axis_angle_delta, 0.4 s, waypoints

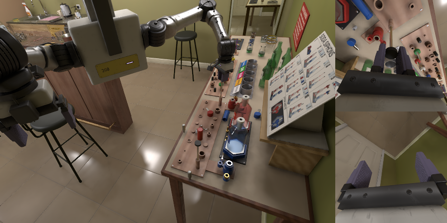R 567 -253 485, 0 0 -100, 0 100 0, 94. L 256 520 202, 0 0 -100, -100 9 0, 25. Base. Camera 957 -108 751, -71 27 -65, 43 89 -10

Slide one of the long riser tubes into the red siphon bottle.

left position: 0.5 0.0 6.9; gripper: 2.2
